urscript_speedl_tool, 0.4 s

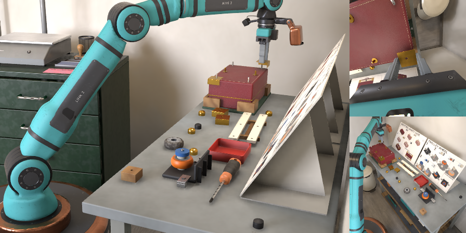R 348 381 1779, -1 100 -1, 39 1 92, 44. Camera 1329, 0 33 94, 100 -1 0

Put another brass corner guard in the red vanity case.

speedl(in_tool([0.001, 0.000, 0.003, 0.00, 0.00, 0.00]), a=5)
rq_move(175)
